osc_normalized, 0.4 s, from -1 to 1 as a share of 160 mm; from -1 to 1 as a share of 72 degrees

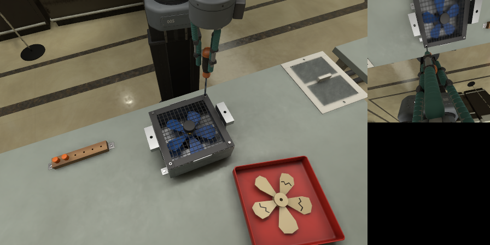R 368 55 254, 0 0 -100, 68 -73 0, 33. Base. Camera 807 -63 687, -50 4 -86, 15 99 -4

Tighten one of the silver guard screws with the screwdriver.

[0.009, -0.011, -0.018, -0.001, 0.002, 0.642, 0.62, 0.000, 0.000, 0.000]
